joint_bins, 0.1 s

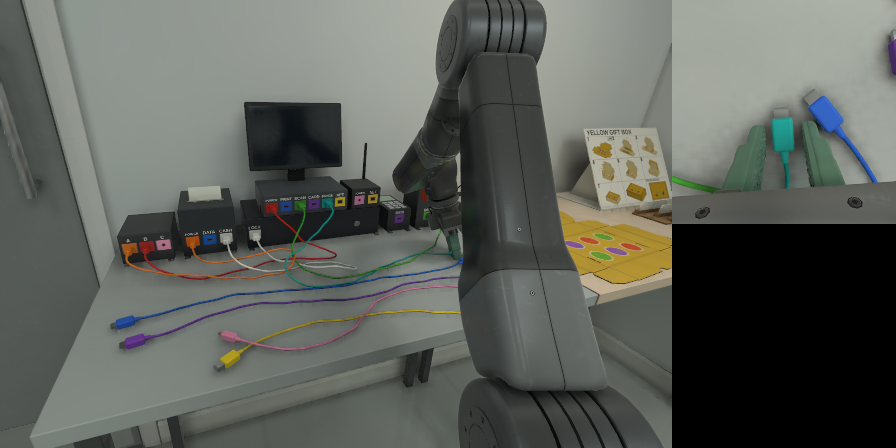R joints 17 47 76 -23 61 107, 560 -292 815, -13 -32 -94, -93 36 0, 28. Torso joints 330. Base. Camera -60 241 1195, 87 -31 -39, -32 -95 3

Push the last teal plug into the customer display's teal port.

128 128 128 128 128 128 1 128 128 128 128
